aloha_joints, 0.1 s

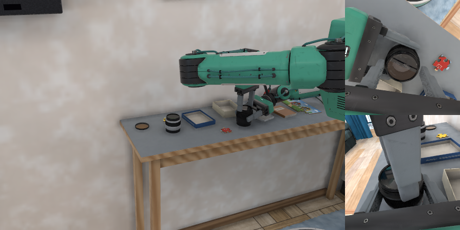R joints 36 42 -70 112 -101 18 -34, 490 14 42, 26 91 -32, 96 -27 1, 69. L joints 80 21 -94 107 79 -85 -94, 489 9 84, -1 0 -100, 0 100 0, 67. Torso joints 625. Base. Camera -225 1115 619, 66 -63 -41, -69 -73 1
[1.399, 0.372, -1.638, 1.865, 1.387, -1.492, -1.634, 0.61, 0.632, 0.726, -1.225, 1.950, -1.755, 0.311, -0.600, 0.63, 0.625, 0.000, 0.000, 0.000]

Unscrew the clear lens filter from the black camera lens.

[1.401, 0.371, -1.636, 1.865, 1.390, -1.494, -1.631, 0.61, 0.631, 0.726, -1.226, 1.948, -1.757, 0.313, -0.600, 0.58, 0.625, 0.000, 0.000, 0.000]
